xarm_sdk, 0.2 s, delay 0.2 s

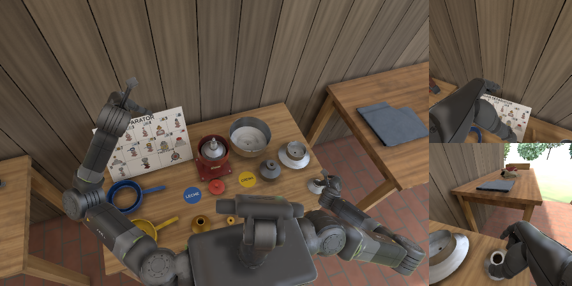R 314 -526 836, 60 6 -80, 9 -100 0, 41, tips 15 8 124, 15 85 126, 6 43 74, -10 40 66, -21 39 60. L 519 231 1336, 41 -49 -77, -77 -64 0, 96, tips 15 12 123, 21 -106 124, 4 -106 125, -13 -107 122, -28 -104 102. Base. Camera -122 126 2040, 52 -13 -84, -23 -97 1
right.set_servo_cartesian([314.2, -525.8, 836.0, -179.8, -36.9, 5.0])
right.set_gripper_position(367)
right.move_thumb(14.7, 8.0, 124.5)
right.move_index(14.7, 85.5, 125.8)
right.move_middle(6.3, 43.4, 74.3)
right.move_ring(-10.2, 40.4, 65.8)
right.move_little(-21.1, 38.7, 59.6)
left.set_servo_cartesian([519.0, 230.8, 1336.2, -179.9, -39.8, -50.0])
left.set_gripper_position(850)
left.move_thumb(15.0, 12.0, 123.1)
left.move_index(21.1, -105.6, 124.2)
left.move_middle(4.0, -106.2, 125.3)
left.move_ring(-12.6, -106.9, 121.5)
left.move_little(-28.1, -104.4, 102.2)
base.move(0.0, 0.0, 0.0)

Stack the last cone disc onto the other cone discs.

right.set_servo_cartesian([312.3, -530.7, 829.6, -180.2, -36.9, 4.8])
right.set_gripper_position(369)
right.move_index(14.8, 85.7, 125.8)
right.move_middle(6.3, 43.3, 74.2)
right.move_ring(-10.2, 40.5, 65.2)
right.move_little(-21.2, 39.0, 59.2)
left.set_servo_cartesian([519.0, 230.8, 1336.3, -179.9, -39.7, -50.0])
base.move(-0.1, 0.2, 0.0)
